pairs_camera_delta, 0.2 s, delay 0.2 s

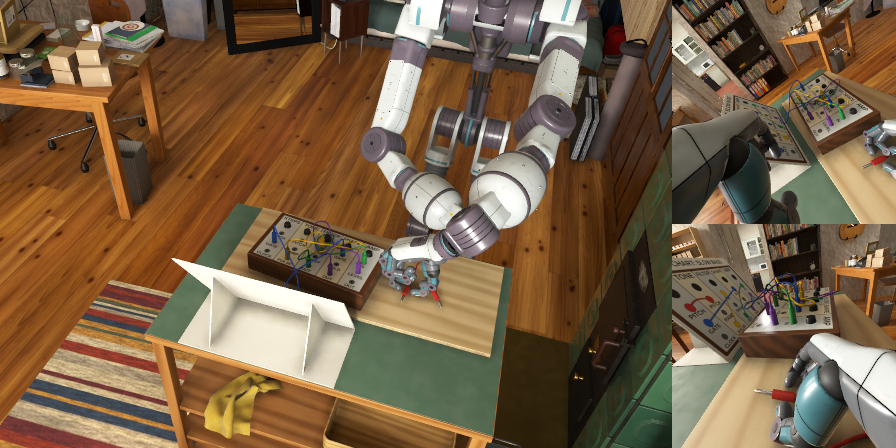R 195 196 1667, -31 95 1, -91 -30 29, 12, tips 24 36 133, 26 81 135, 8 54 93. L 167 135 1382, -5 76 65, 93 27 -25, 35, tips 23 -20 140, 23 -96 141, 9 -54 93. Base. Camera 2044, 4 -75 -66

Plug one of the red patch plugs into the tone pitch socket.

R: position x=+0 y=+0 z=+0 rotation rx=+0.0 ry=+0.0 rz=+0.1 grip=-5 thumb thumb_x=+0 thumb_y=+3 thumb_z=+0 index index_x=+0 index_y=-5 index_z=+0 middle middle_x=+0 middle_y=+0 middle_z=+0 | L: position x=+0 y=+0 z=+0 grip=+1 thumb thumb_x=-1 thumb_y=+0 thumb_z=+0 index index_x=+0 index_y=+0 index_z=+0 middle middle_x=+0 middle_y=+0 middle_z=+0 | base forward=+0 left=+0 turn_left=+0.0
